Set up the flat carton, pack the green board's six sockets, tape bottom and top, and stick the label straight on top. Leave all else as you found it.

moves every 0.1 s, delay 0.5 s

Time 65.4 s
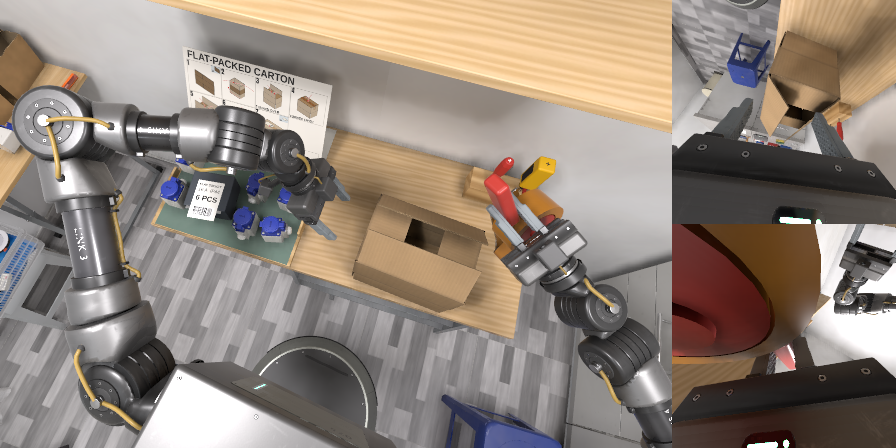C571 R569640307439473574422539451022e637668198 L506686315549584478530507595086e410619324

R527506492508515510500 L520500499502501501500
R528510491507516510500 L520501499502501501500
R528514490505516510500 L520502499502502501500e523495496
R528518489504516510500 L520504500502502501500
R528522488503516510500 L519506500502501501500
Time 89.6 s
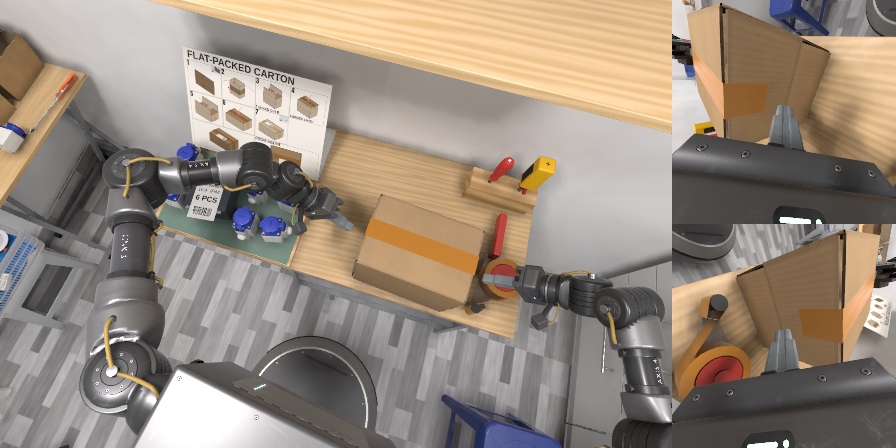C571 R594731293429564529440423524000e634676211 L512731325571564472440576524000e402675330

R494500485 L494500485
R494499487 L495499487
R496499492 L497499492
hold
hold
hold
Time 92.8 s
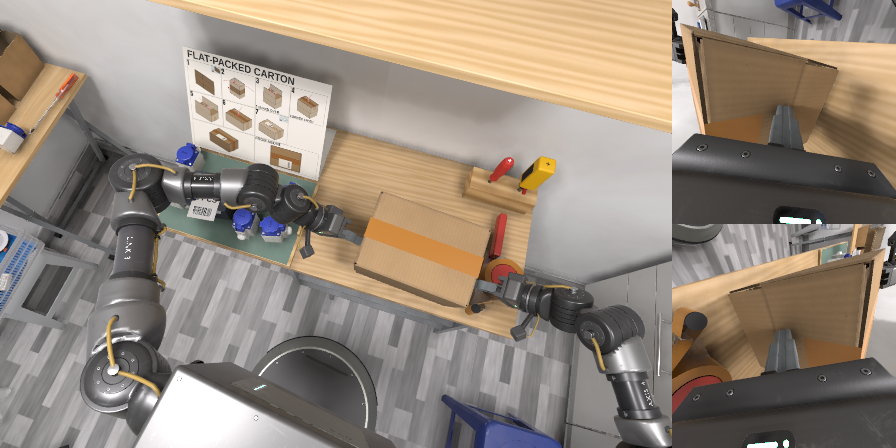C571 R583730291429561537439422512000e635680202 L519730316577561480446578532000e403679329

R496475503521496499500 L505474498516503486500
R496482504521496500500 L505481498515503486500
R496489504521495499500 L505488498516503487500e491513494
R495495503521495499500 L504495498516504487500e493516493
R495499503521495498500 L504498498516504487500
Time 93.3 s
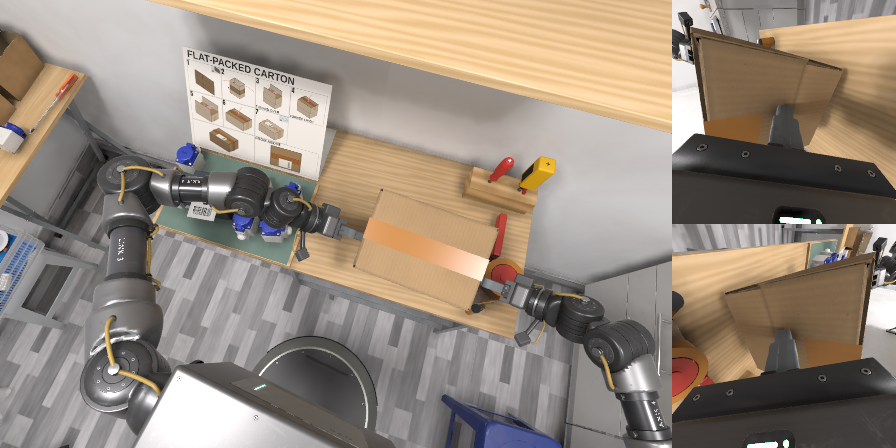C571 R583718292429550550437423488000e636679193 L519718316586550490461577550000e397679327

R495501503520494498500e498507497 L505500498516505488500
R496501503520494498500 L505500498516505488500
R496501503520494498500 L505500498517505489500
R495502503520494497500 L505501499517505489500
R495501503520494496500 L505500499517506489500
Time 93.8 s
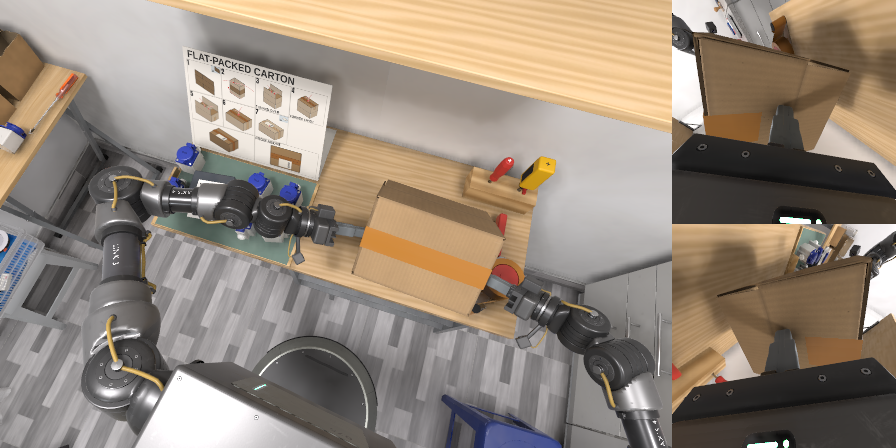C571 R584713293426532559438434458000e636681187 L519713316595532497480566573000e391686324

R495502504520493496500 L505501498517506490500
R495502504520493496500 L504501498517506490500
R495502504519493496500 L505501498517506491500
R495502503519493496500 L505501498517506491500
R495501503519492495500 L505501498518506492500
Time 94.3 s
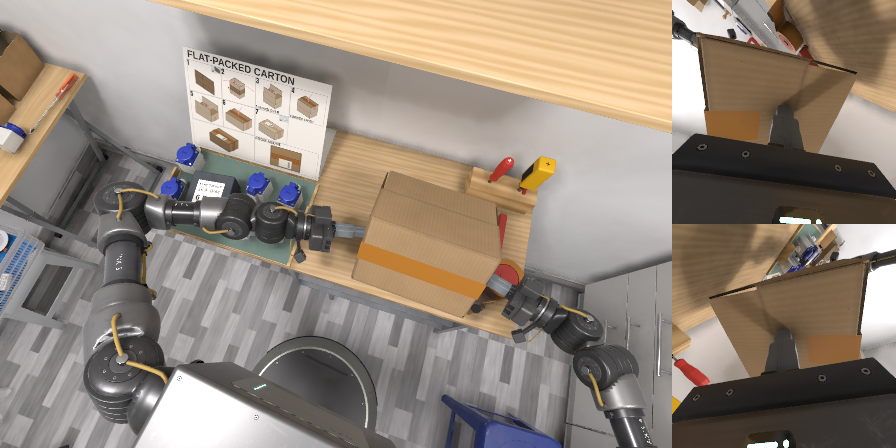C571 R584714293421516560440456433000e635685187 L520714317599516496497543590000e389694320

R495501503519492494500 L505502498518507492500e509501503
R495501504519493494500 L505500498518507493500
R495502504519493494500 L505501498518507493500
R495502503518493493500 L505501498518506494500
R495500503515494494500 L505501498515505495500
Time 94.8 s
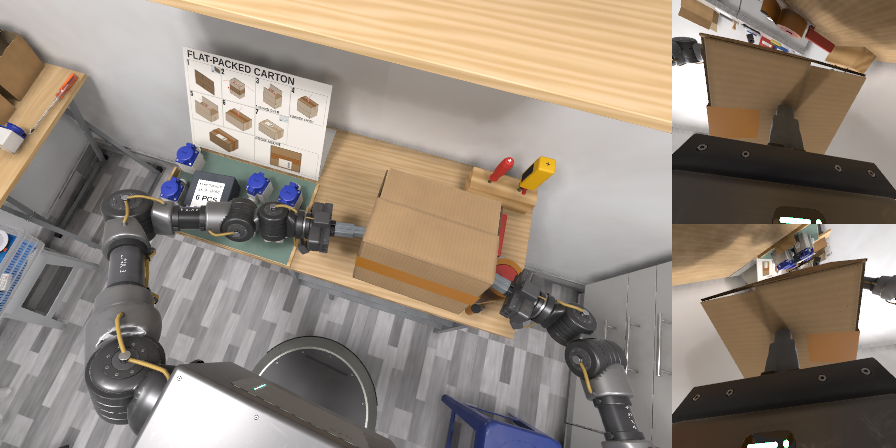C571 R584715295415503553447487416000e633690192 L520715317599503488511513599000e390698318

L504499498508503497500
L504499497
hold
hold
hold
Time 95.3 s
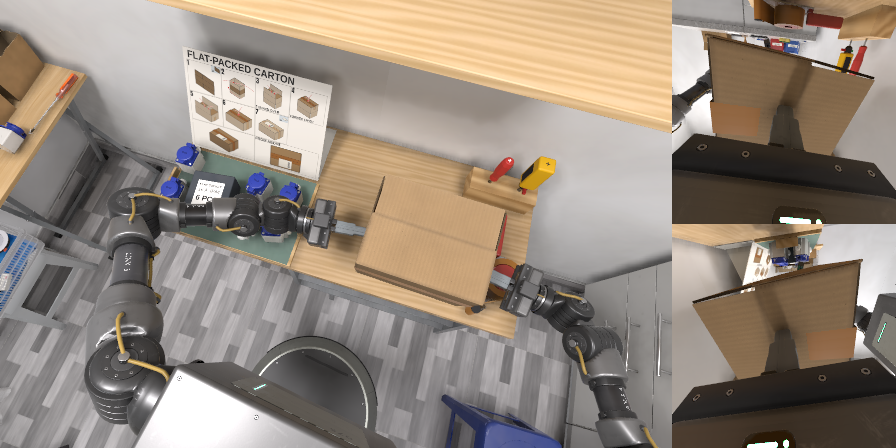C571 R584716296409498542458521411000e632690200 L521717317597498478522480595000e393697320

R494500502507497497500 L505500498508502498500
R494501503514494494500 L505500498515505496500
R494501504518493492500 L505500498519506496500
R495501504518492491500 L506501499519506496500
R495501503516492491500 L506501498519507497500
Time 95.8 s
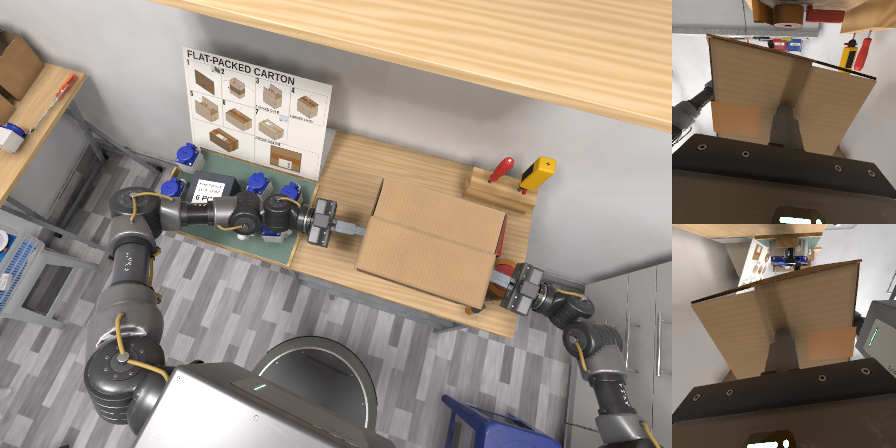C571 R584716296409498542459522412000e632689201 L521717317597498477522478595000e393697320

R495500503515491490500 L505501497519508499500
R495501503515490489500 L504500498519508500500
R495500503514490488500 L504500498518509501500
R496501503513490488500 L504501499518509502500e514475512
R496501502513491487500 L504500498519508502500
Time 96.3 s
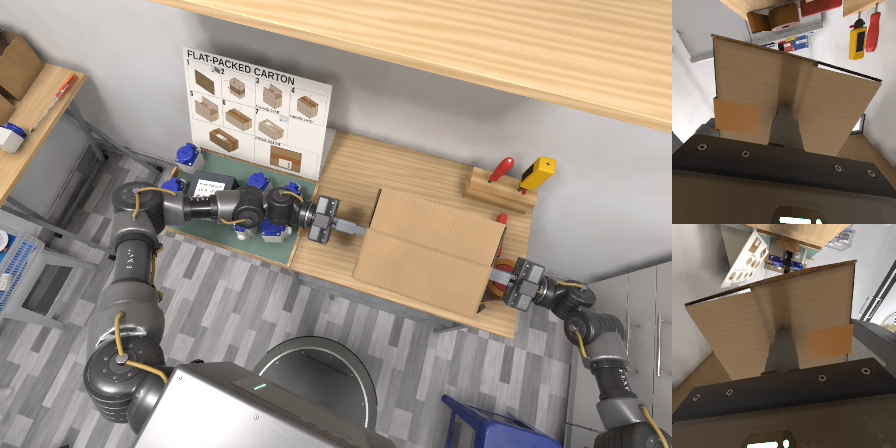C571 R585718297405502530475552418000e632685209 L521717318594501466529447580000e396694322

R496502502514491486500 L504501499519507503500
R496503502513492486500 L503502498519507504500
R497506502513493486500 L503505498519507504500
R497510502513493485500 L503510498520506504500
R497516502513493485500 L504516499520506504500
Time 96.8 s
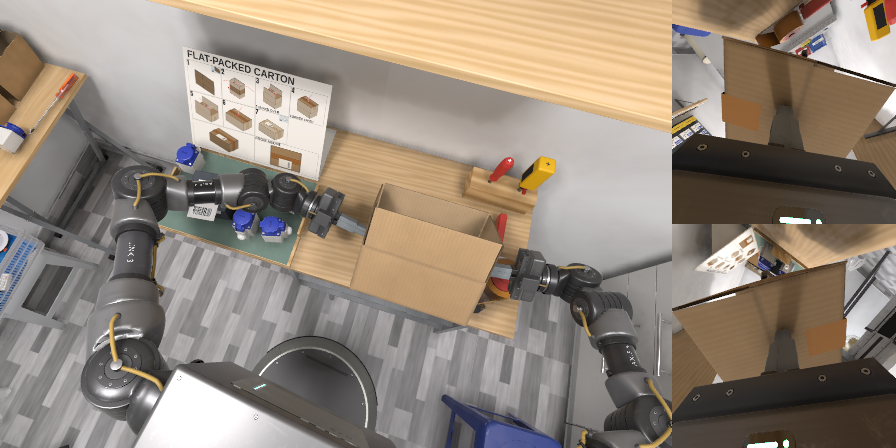C571 R585718297403517517501574432000e631673220 L521718318589517457541426554000e400683327

R497521502513494485500 L504520499519505504500
R497525502513495485500 L503524499519504504500
R497527502513496484500 L503526498520503505500
R497528502513497484500e499496503 L503527498520503505500e516491504
R496527502513497485500e500502499 L503527498519502505500e516493503
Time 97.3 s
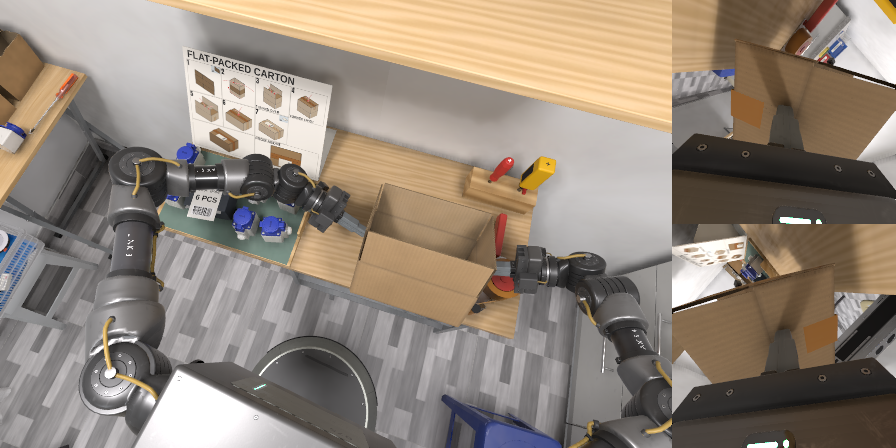C571 R586724298408538512528583452000e630662226 L521724319582539457551417522000e405673331

R496525501511497487500e501506498 L503524498517502504500
R496520501509498489500e501506496 L504519498514501503500
R496515501506499492500e501506497 L504513498510501502500
R496509501504500495500e502506497 L504508497506501501500
R495504501502500498500 L503505498503500500500
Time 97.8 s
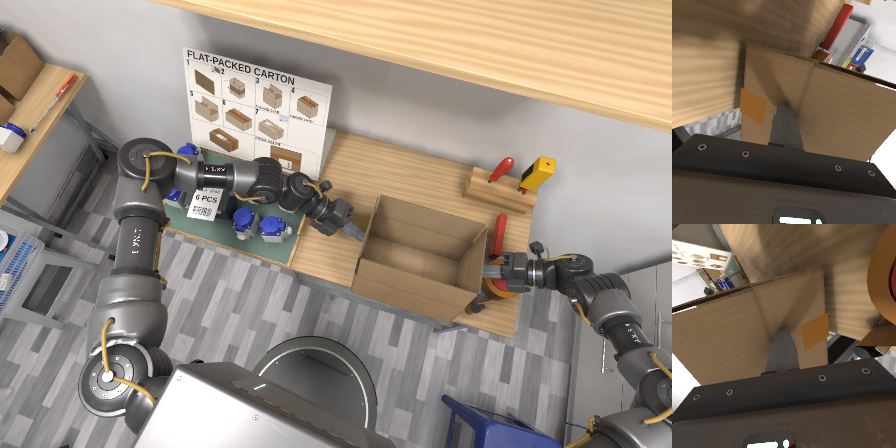C571 R587738299421558518553581474000e629659228 L521738319575559470559420492000e411668332

R495502501
hold
hold
R496500507 L505503505
R498500512 L507502510
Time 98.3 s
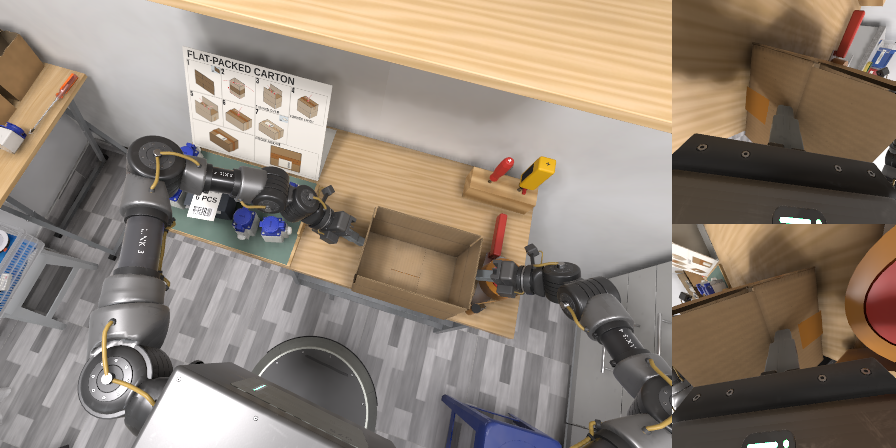C571 R587743298427565523562576480000e630661226 L521743319573564477562424481000e414668333

R499500515 L508503513
R499501514 L508503512
R498501509
R496501505 L505503502
hold
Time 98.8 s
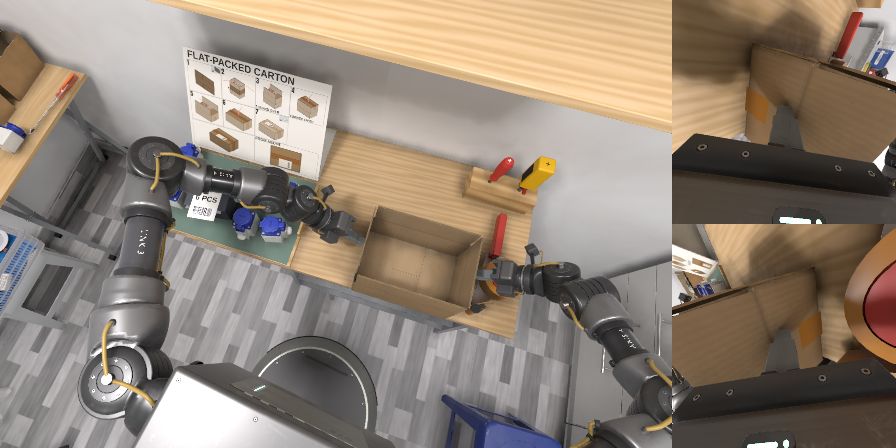C571 R588743301427565523562576480000e629661227 L521743321573564477561423481000e415668333

hold
R502501501 L498503502
R509500498 L491502504
R517494495 L484496506
R521486493 L479487506
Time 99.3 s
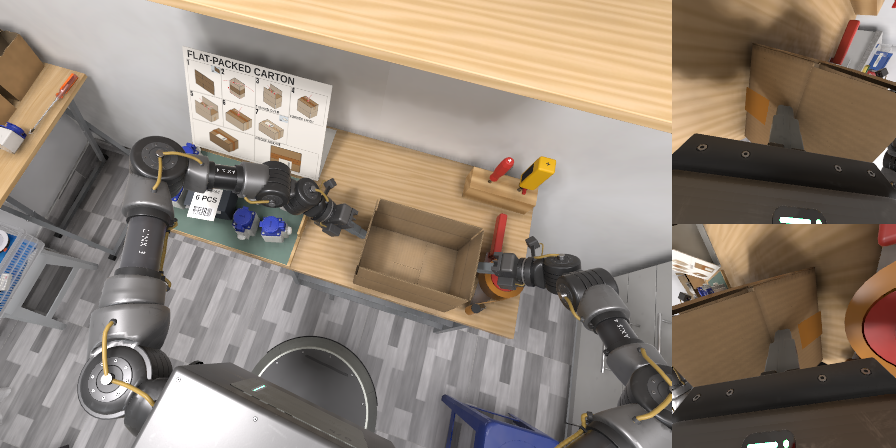C571 R588743303427565522562576480000e628662230 L522743324573564478561423481000e416668333

R521481492 L478481506
R519482493 L479479506
R513489496 L487471505e485477499
L495462502
L500456500
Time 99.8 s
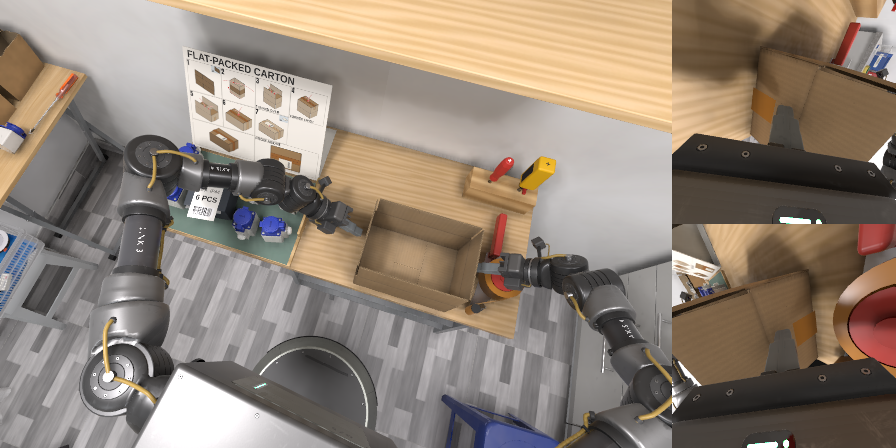C571 R595740302427564522561577480000e629660228 L515740326573564478561423481000e410666333

L501454499
L500454499
L500456500
L500455500e496472495
L500458500e497471494
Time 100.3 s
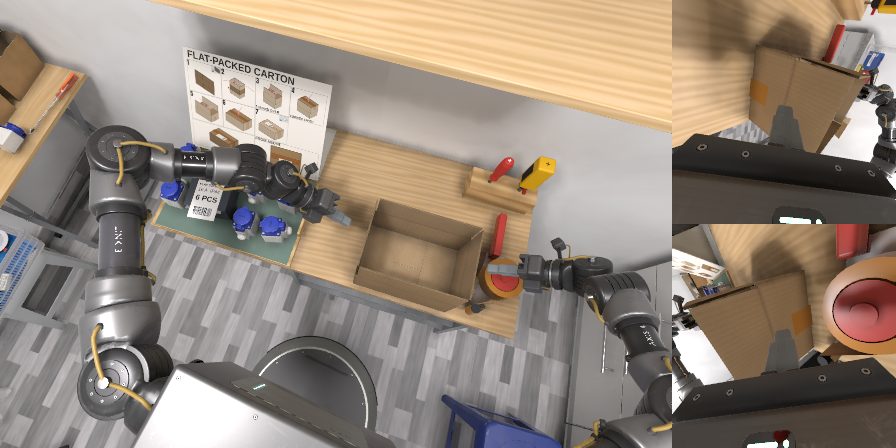C571 R600736300427564522561577480000e630657226 L511722328573564478562423481000e402655331

L500472500e498482496
hold
L500499500
hold
hold
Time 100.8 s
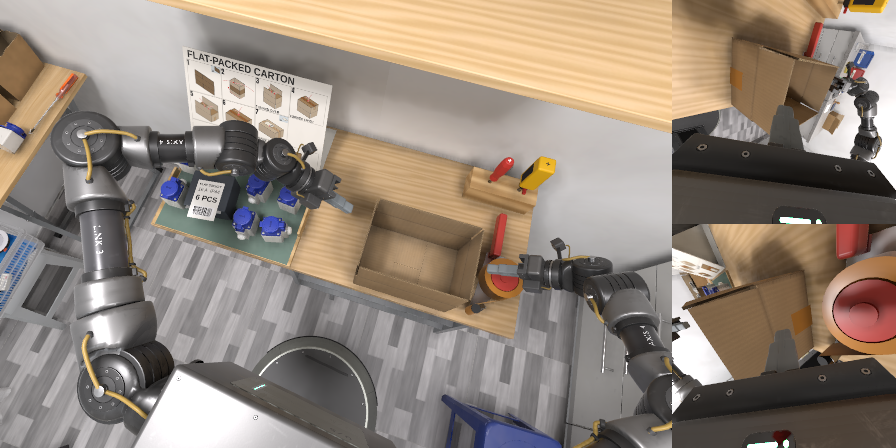C571 R599736300427564522561577481000e630657226 L511700328573564478562423481000e399641329

hold
hold
hold
L501500500
hold
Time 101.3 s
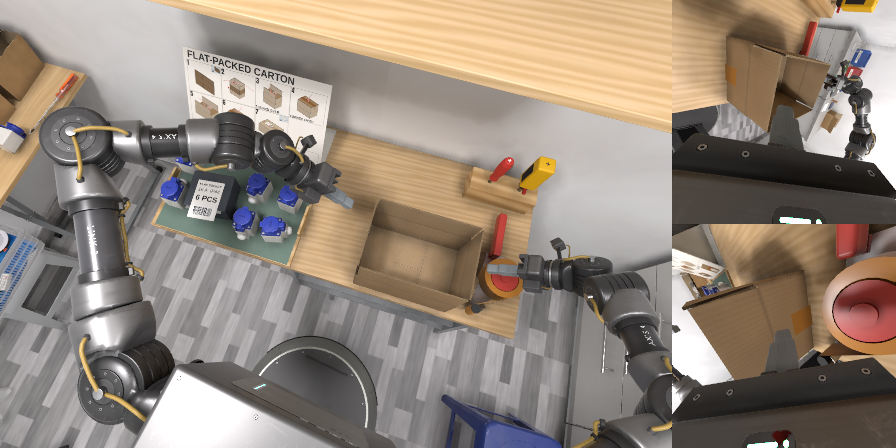C571 R599736300427564522561577480000e630657226 L511699328573564478562423481000e399640328

hold
hold
B498500495
B492500481
R501499499 B485500466
R502499496 B482501461
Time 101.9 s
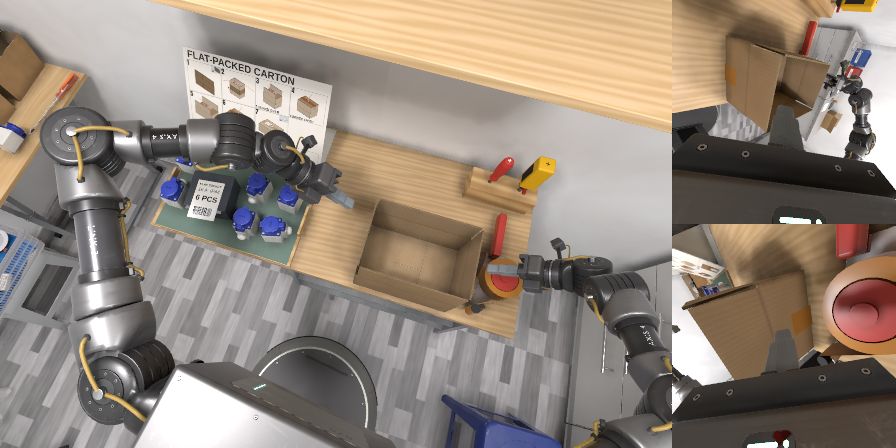C571 R600736300427564522561577481000e630657226 L511699328573564478562423481000e399640329

L501498495 B484500468
B492500485
R497500505 L497502504
L497503508
hold
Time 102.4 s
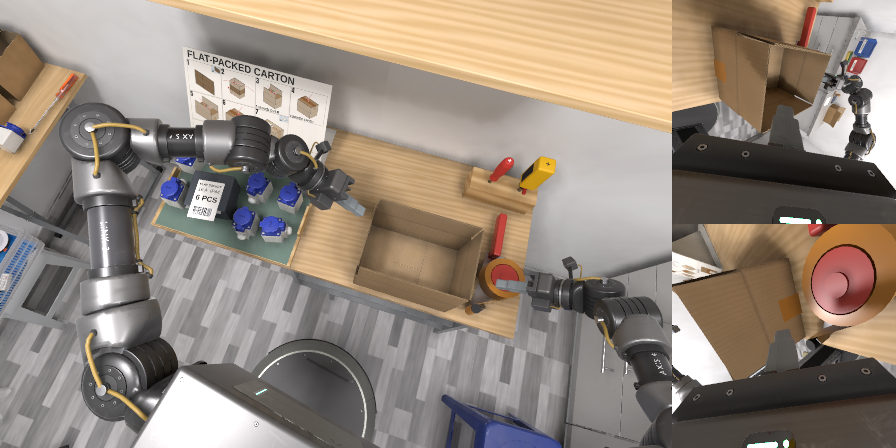C571 R606736284429564529559577475000e630657207 L521699319571564471560423476000e409640330

hold
hold
hold
hold
hold
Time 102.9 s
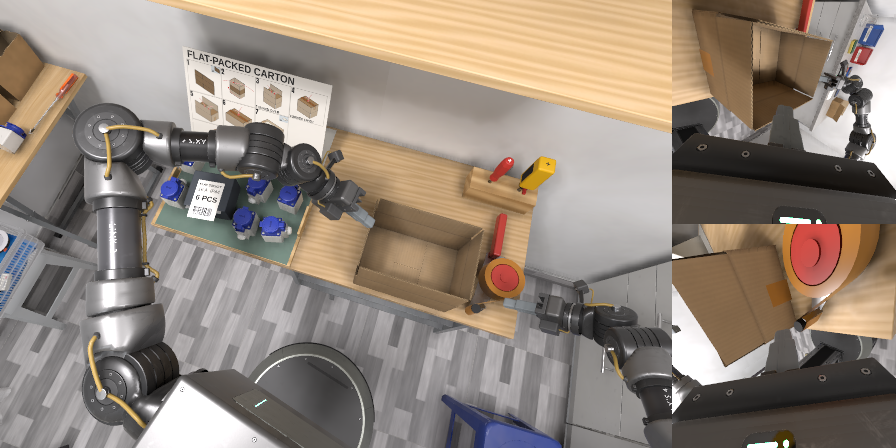C571 R607737280430564530559577473000e629657202 L522699317570564469559423475000e411640330

hold
hold
L489504501500500500512
L476510505500500500524
L462516509501500502500
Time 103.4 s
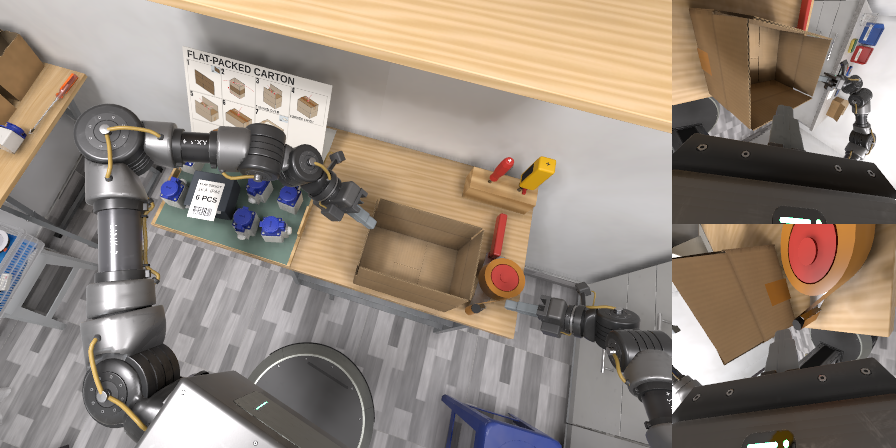C571 R607736279430564531559577473000e629657201 L523699316570564469559423474000e412640330

L454520510501499506521
L451522510503498511500
L451522509504497515512e478490492
L451522510505497517500e485486492
L450523511504497518512e488488493
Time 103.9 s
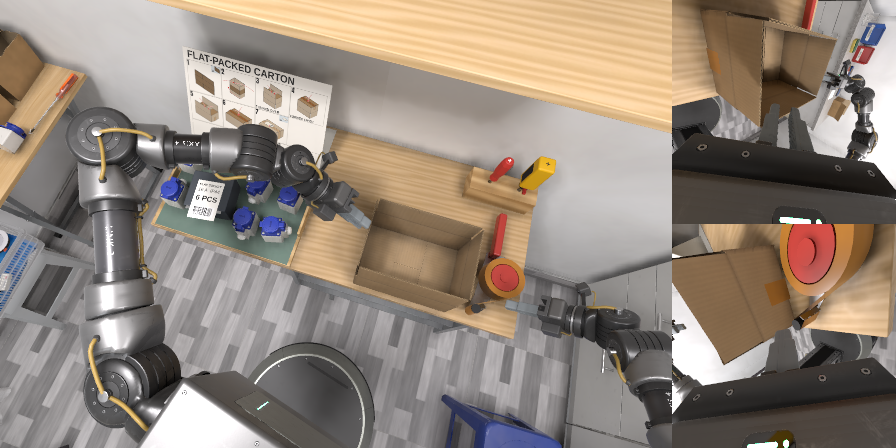C571 R608736279430564531558577473000e629657201 L512703318569566470560425474031e404642329

L449523512504497518500e489491494
L448522512505497518505e491491494
L448522511505498518500e492495496
L448522510505498518500e492502497
L449522511505497518500e493504498
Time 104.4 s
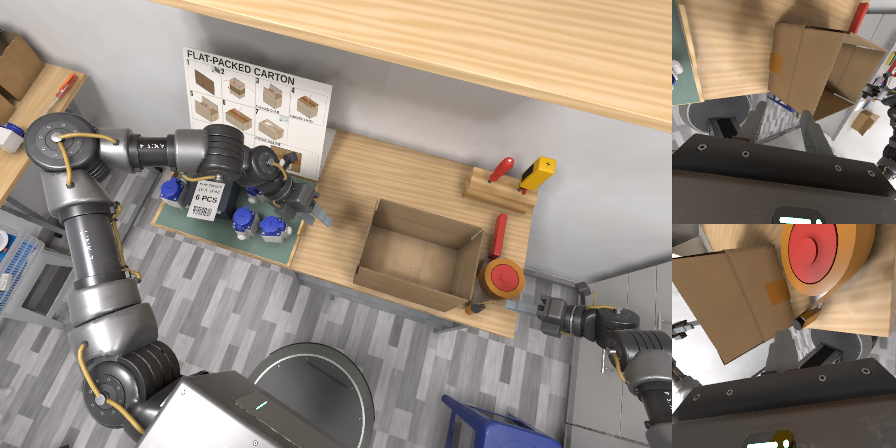C571 R608736278430564531558577473000e629657201 L486715323550583477579445473060e393638325

L449521511505497518500e493507499
L448520512505497518500e495510500
L449520512505497518500
L458517510504497515500
L468513507503498512500
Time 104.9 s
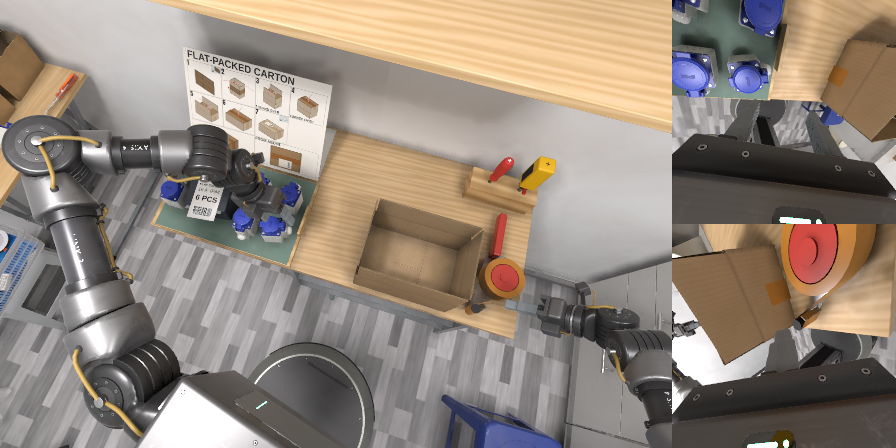C571 R608736278430564531558577473000e629657201 L462725328527595486592470474065e387638322

L482507504502499507500
hold
hold
hold
hold
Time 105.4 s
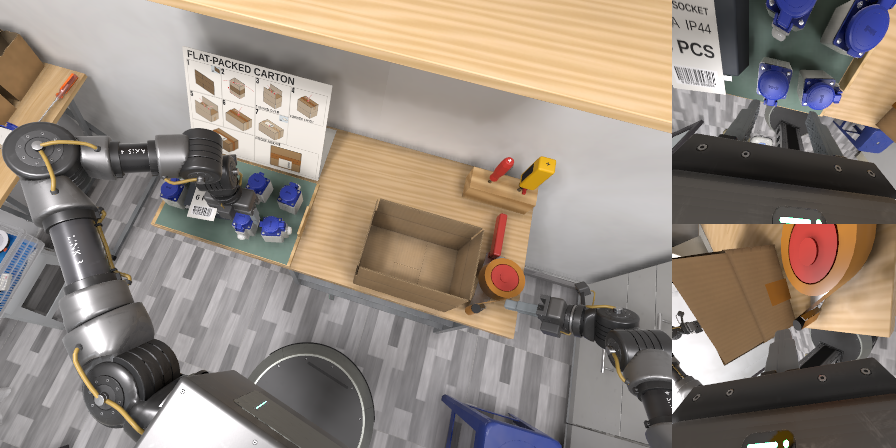C571 R607736278430564531558577473000e629657201 L439734332501600492597497478065e385642322

hold
hold
L500500501
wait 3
L500521501500501500500
L500541502
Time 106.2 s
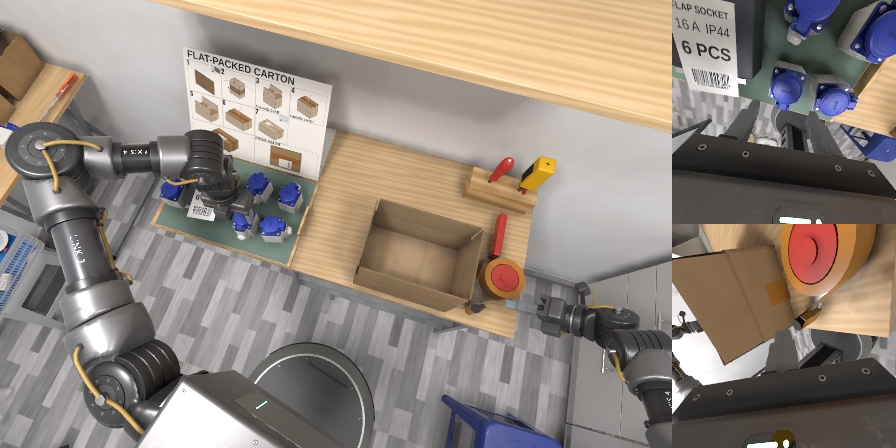C571 R608736278430564531558577473000e629657201 L438735333499600494598500478065e385642322

L500543502
L500530502e505521504
L500519500e502515502
L500512498e501509501
L500507499e500506500
L500504500
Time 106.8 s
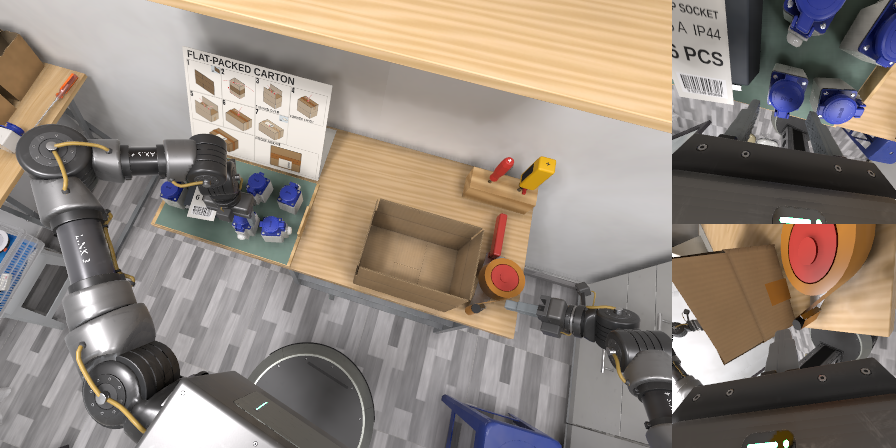C571 R608736278430564531558577473000e629657201 L438745334498600493597500477065e388648325

hold
L500500500
L500500500500500500460
L500500500500500500460
L500500500500500500460
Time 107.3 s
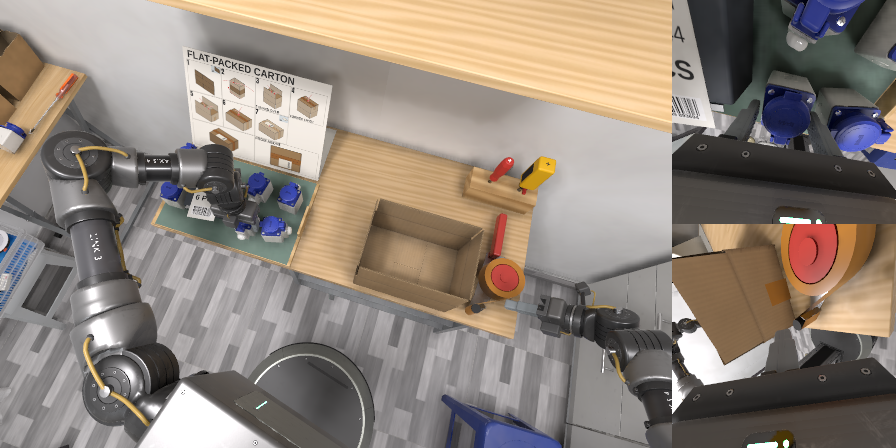C571 R608736278430564531558577473000e629657201 L438754334498600493597500477065e389654325

L500500500500500500460
L500500500500500500490
L500500500500500500490
L500500500500500500490
hold
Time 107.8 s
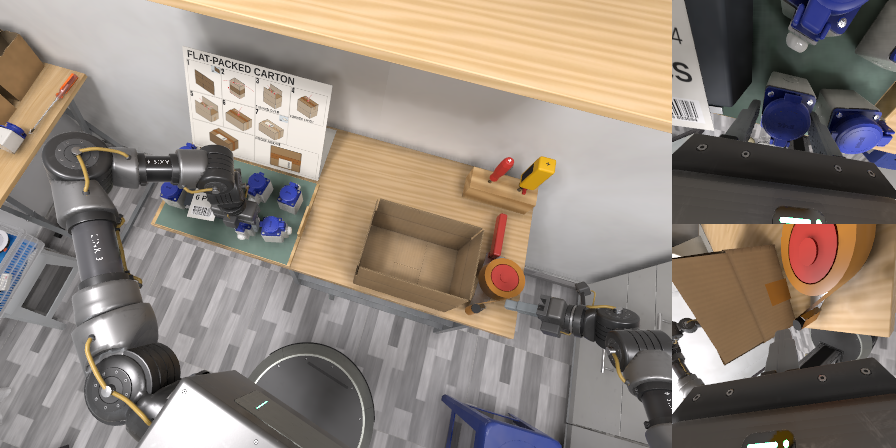C571 R608736278430564531558577473000e629657201 L438754334498600493597500477055e389653325

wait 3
L500486500
L500471500
L500459500
L500457498
L505462492499500500500
L510469485499500499500
L517469477499500498500e505482498
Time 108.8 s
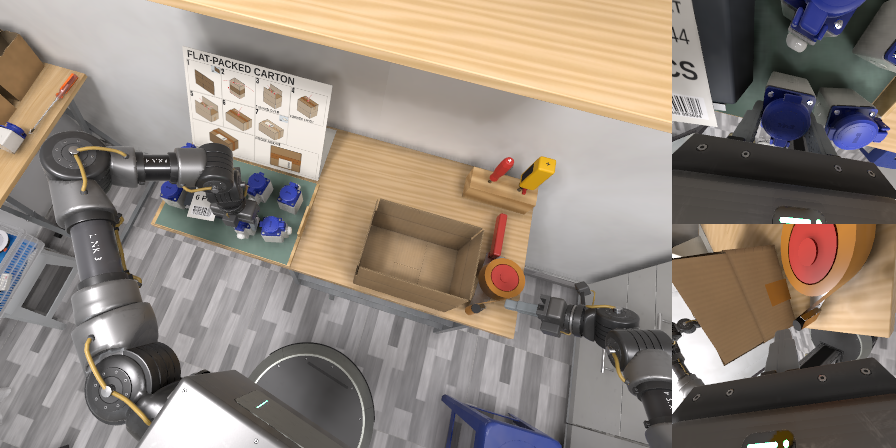C571 R608736279430564531558577473000e629657201 L438748334499600494597500477054e387651324

L521464472499499498500e509471497
L525460469498499498500e514465497
L527460468e518468498
L530462470498500499500e521471499
L532465472498500499500e525473499
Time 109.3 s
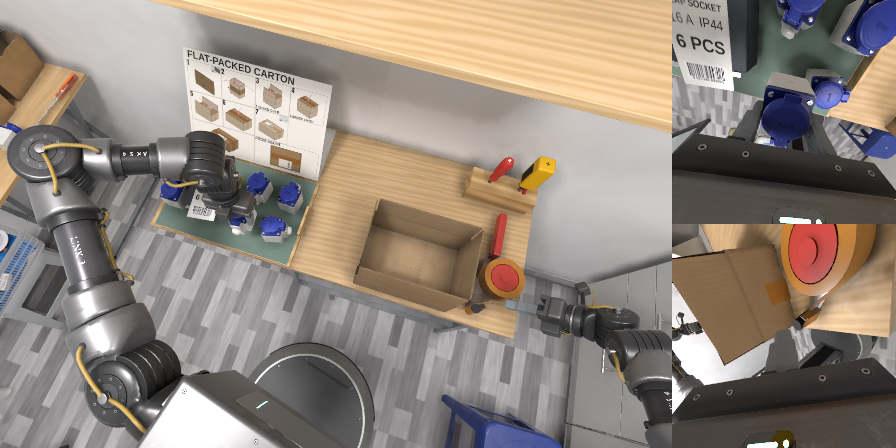C571 R607736279430564531558577473000e629657201 L442730329500600493597498477054e386642322

L536466473e529471499
L538468473499500499500e534471497
L542470475499501499500e539472496
L544474478499501500500
L548477481499501501500
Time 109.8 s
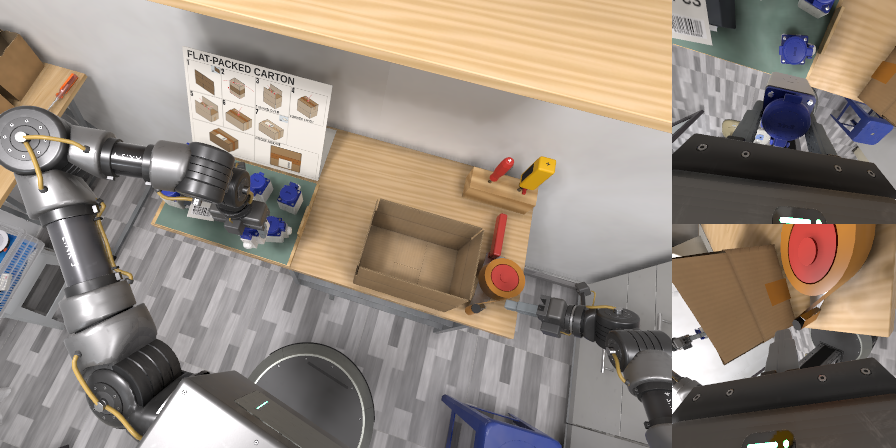C571 R608736278430564531558577473000e629657201 L456710313503600491598496478054e395626321

L550482484
L551487488500502502500
L553491491501502502500e558487489
L554496494501502502500e559491486
L554500497502502503500
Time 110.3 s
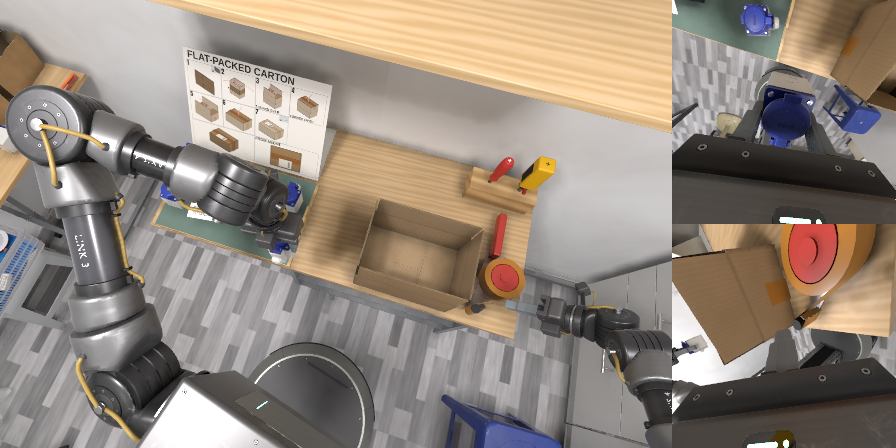C571 R607736278430564531559577473000e629657201 L480695301502599490597496477054e416612320

L553505501502502503500
L553508504502502504500
L552512507503502504500
L550513509504502504500
L541513508503502503500
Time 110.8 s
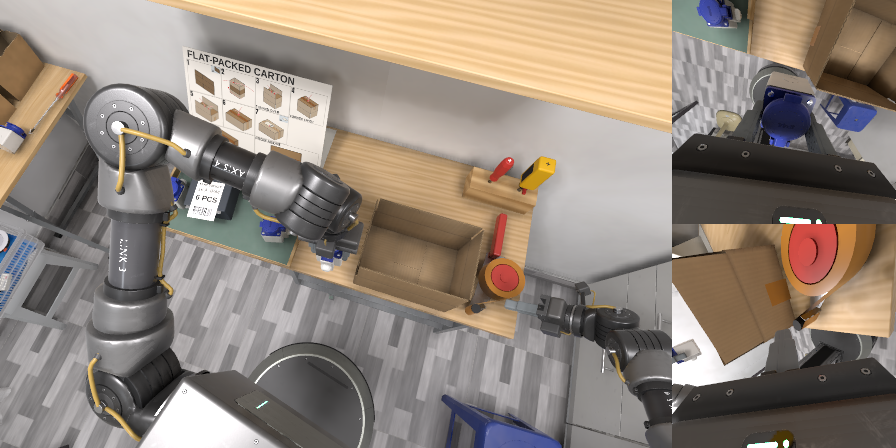C571 R608736278430564531559577473000e629657201 L508692298496600491596502474054e447607314

L531510508503501502500
L516506505
hold
hold
L498500501500500500500
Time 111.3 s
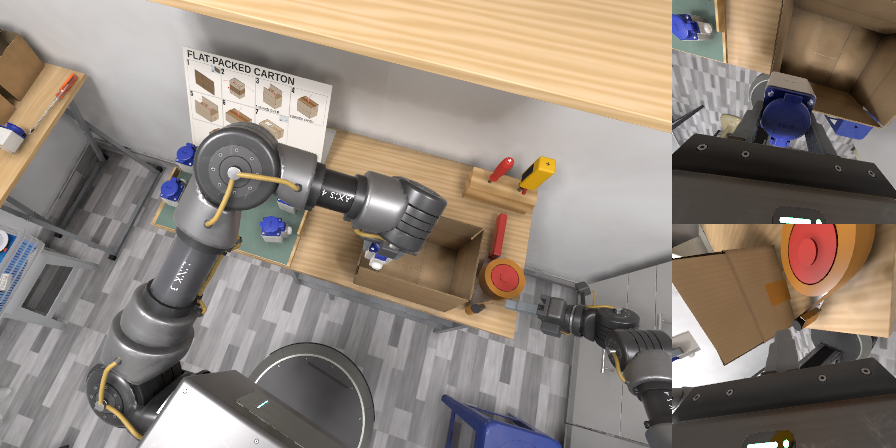C571 R608736278430564531558577473000e629657201 L533698301488599495595510471054e477612302

hold
hold
L500523501
L499546501
L498559501e509535514
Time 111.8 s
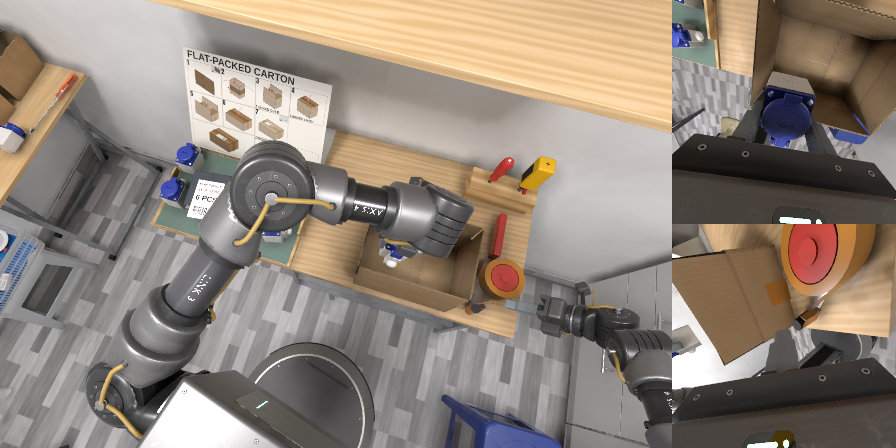C571 R607736278430564531559577473000e629657201 L535699302488599496595510471054e482614299

L499559501e509535512
L498558499e508537511
L498558498e509540509
L497557499e508540507
L497555499e508538504
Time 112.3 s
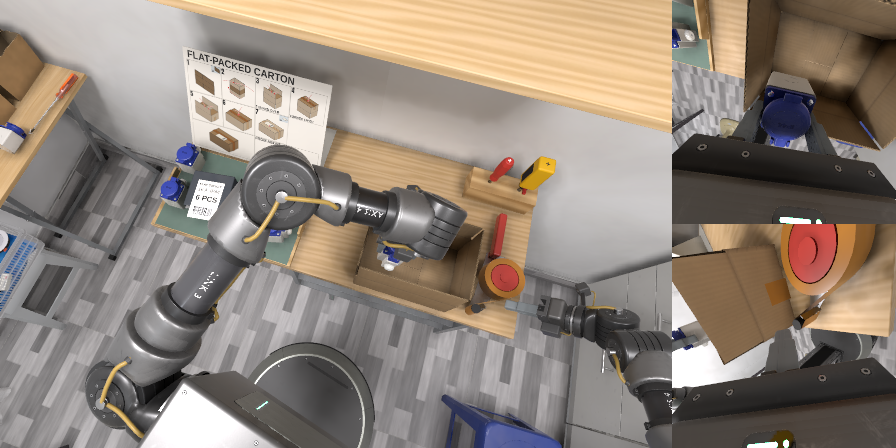C571 R608736279430564531558577473000e629657201 L535717303488599496595511471054e484623303

L497542500e505530503
L496527501
L496516501
L495512501
L496507501
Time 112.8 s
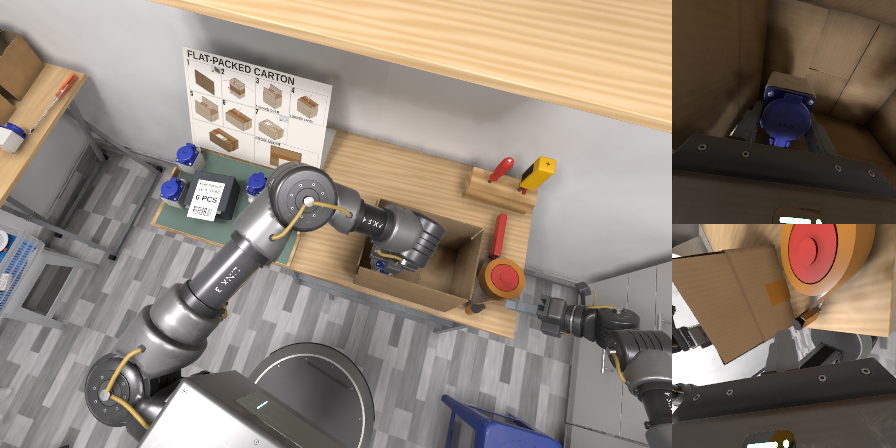C571 R608736278430564531558577473000e629657201 L534747302488599496595511471054e489643307

L498504501500500500515
L500501500
hold
L500500499
hold
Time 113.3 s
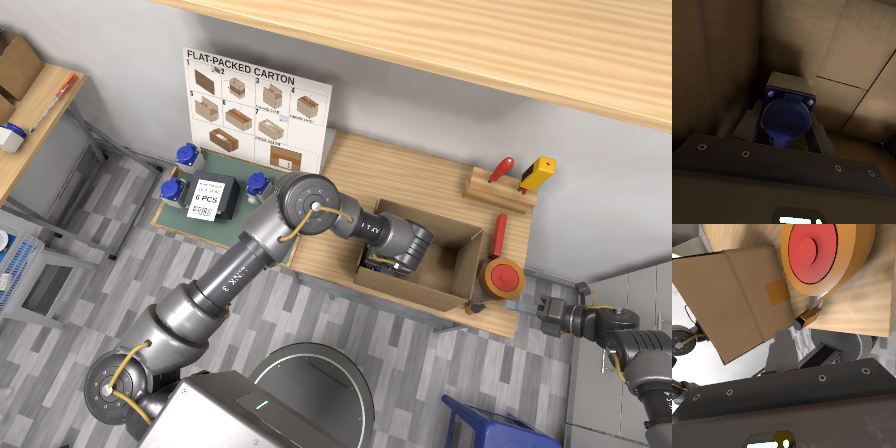C571 R608736278430564531558577473000e629657201 L532754303488599496595510471054e489650309

hold
L500476500
L500453500
L502442501
L503445499
L505446500
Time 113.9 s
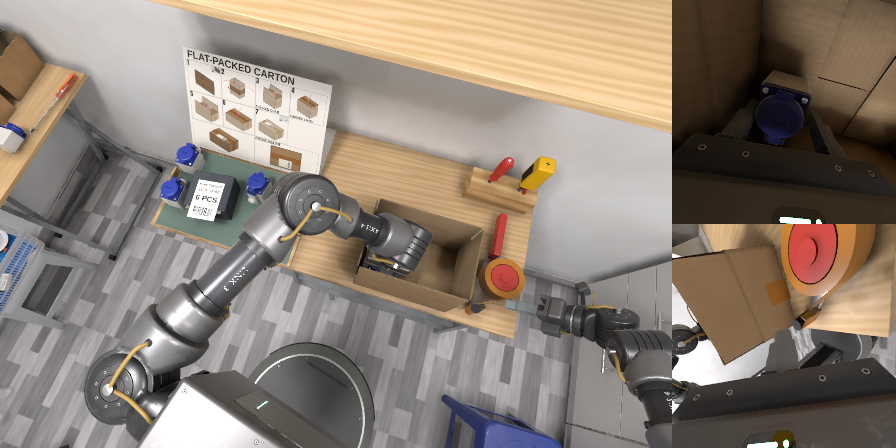C571 R608736278430564531558577473000e629657201 L532754303488599496595510471069e489650309

L505447500e496462487
L505447500
L502451500
L490465504
L475482509500500501503
